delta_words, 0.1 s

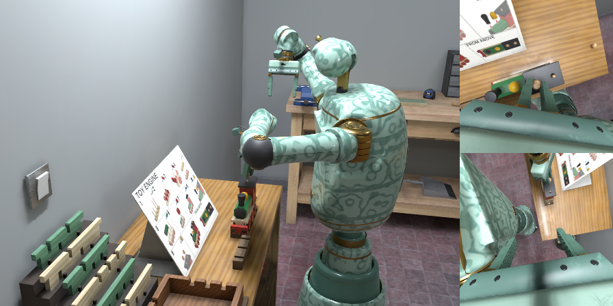R 199 420 1767, -6 94 -32, -98 0 19, 80. L 68 660 1565, -21 96 20, 68 0 74, 17. Base. Camera 843, 0 35 94, 100 -1 0

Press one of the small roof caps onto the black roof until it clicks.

R right 0 L down 1 tipaway 0 close 16 B500500500
